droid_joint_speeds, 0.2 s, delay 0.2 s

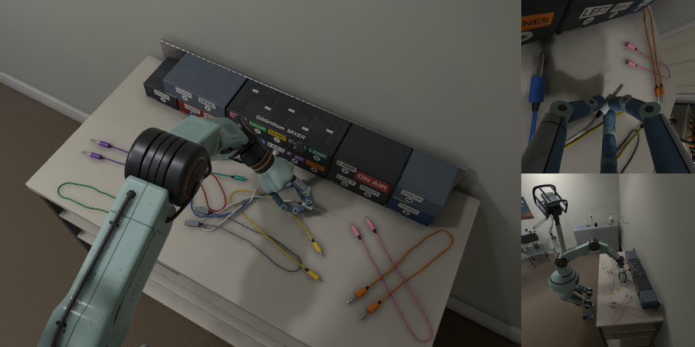R joints -7 57 74 120 -62 13, 582 -110 46, 5 -75 -66, -84 -39 38, 9, tips 0 -14 146, 8 4 144, -12 9 147. Torso joints 235. Base. Camera 70 -257 1046, 45 24 -86, 50 -87 2

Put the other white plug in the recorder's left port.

[0.00, 0.00, 0.00, 0.00, 0.00, 0.00, 1.00, 0.000, 0.000, 0.000, 0.000, 0.000, 0.000, 0.000, 0.000, 0.000, 0.000, 0.000, 0.000, 0.00]
